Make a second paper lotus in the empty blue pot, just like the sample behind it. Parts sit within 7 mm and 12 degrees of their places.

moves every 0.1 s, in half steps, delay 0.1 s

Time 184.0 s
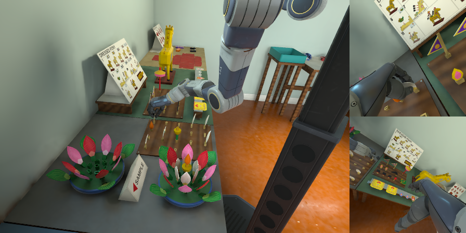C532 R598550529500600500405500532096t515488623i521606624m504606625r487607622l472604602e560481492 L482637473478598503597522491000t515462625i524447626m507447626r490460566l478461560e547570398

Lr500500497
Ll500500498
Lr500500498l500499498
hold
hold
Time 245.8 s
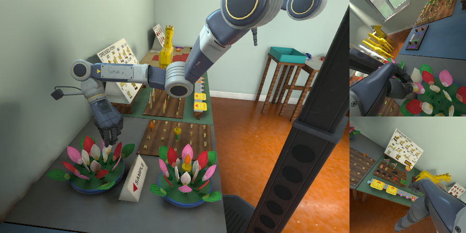C532 R597550529500600500405500532096t515488623i521606624m504606625r487607622l472604602e560481492 L450608380499600501420499559000t515461625i523446626m506446625r490459562l478461556e505557404

L488518502501436502500e440444514
L488530507501446502500e447458499
L491540505501462502500e464478483
L496548500501480502500e478494475
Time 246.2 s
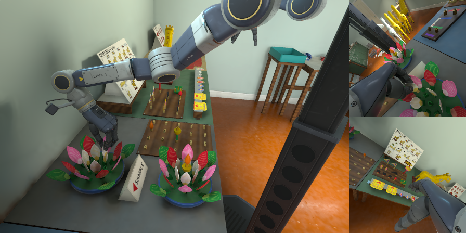C532 R597550529500600500405500532096t515488623i521606624m504606625r487607622l472604602e560481492 L447616381498600501402497521000t515461625i523446626m506446625r490459562l478461556e495548404

L500544500e487500480
L502528499
L504512498
L504502498
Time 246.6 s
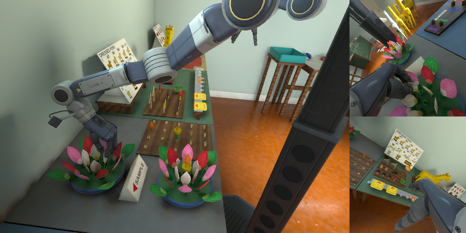C532 R597550528500600500405500532096t515488623i521606624m504606625r487607622l472604602e560481492 L447622381497600501402497520000t515461625i523446626m506446625r490459562l478461556e493548401

hold
hold
hold
L499502498495504498500t500496499
L496506500490508498500
